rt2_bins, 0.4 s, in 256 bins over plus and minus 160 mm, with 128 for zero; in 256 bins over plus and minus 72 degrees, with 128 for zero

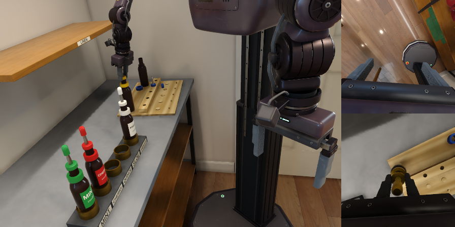R 209 -548 204, 9 -22 -97, -91 -40 0, 29. L 336 364 297, 0 0 -100, 0 -100 0, 110. Base. Camera 705 550 637, -49 -72 -49, -79 61 -11

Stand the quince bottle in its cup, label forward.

0 129 159 163 128 128 161 255 128 128 128 128 128 128 0 128 128 128
